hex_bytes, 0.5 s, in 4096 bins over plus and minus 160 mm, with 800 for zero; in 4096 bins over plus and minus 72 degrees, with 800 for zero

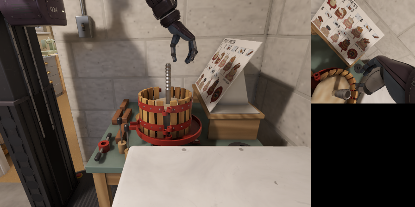R 83 87 605, -12 99 -1, 99 12 7, 27, tips 12 19 104, 18 60 105, 3 59 105, -10 60 102, -24 62 92. Base. Camera 423, -1 38 93, 100 3 0

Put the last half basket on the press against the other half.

86727B74268780777DA82800800800800800800800800800800800800800800800800800800
